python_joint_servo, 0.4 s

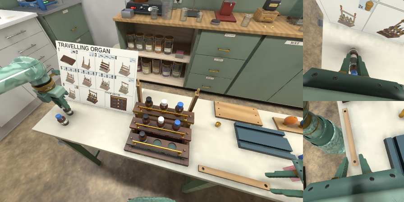R joints 51 117 -90 132 128 -38 -80, 219 -390 57, 11 46 -88, 97 -24 0, 33. L joints 78 61 -74 85 111 -102 41, 524 419 65, 0 0 -100, -23 -97 0, 19. Torso joints 269. Base. Head 0 50. Camera 172 0 520, 64 0 -77, 0 -100 0
right.servo_j([0.888, 2.049, -1.568, 2.310, 2.226, -0.671, -1.394])
right.gripper.move(0.033)
left.servo_j([1.353, 1.070, -1.299, 1.478, 1.941, -1.774, 0.713])
left.gripper.move(0.019)
torso.move(0.269)
base.move(0.000, 0.000, 0.000)
head.move(0.000, 0.871)

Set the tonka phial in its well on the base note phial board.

right.servo_j([0.888, 2.049, -1.569, 2.310, 2.227, -0.671, -1.395])
left.servo_j([1.372, 1.076, -1.299, 1.502, 1.962, -1.802, 0.743])
left.gripper.move(0.000)
